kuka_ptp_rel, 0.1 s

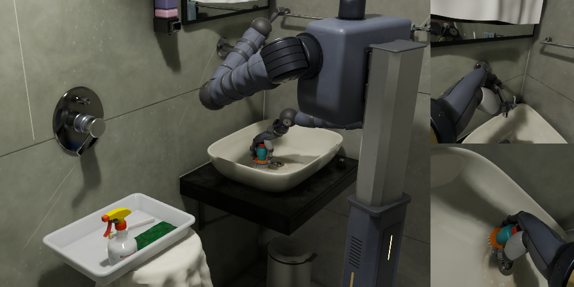R joints 17 20 -39 83 12 -50 23, 535 -120 776, 1 0 -100, 96 28 1, 49, tips 17 15 124, 21 79 125, 4 79 125, -12 73 122, -28 75 109. L joints 58 6 -53 103 20 -74 80, 573 -138 1213, 22 -64 -74, -97 -3 -26, 20, tips 15 -23 124, 16 -72 126, 6 -43 74, -10 -40 66, -22 -39 59. Torso joints 811. Base. Camera -911 1148 1622, 75 -54 -38, -58 -81 0

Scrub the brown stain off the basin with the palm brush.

R: PTP_REL {A1 -2.32, A2 1.19, A3 0.29, A4 2.95, A5 -0.93, A6 -0.41, A7 0.83}
R: GRIP(34.7)
L: GRIP(19.2)
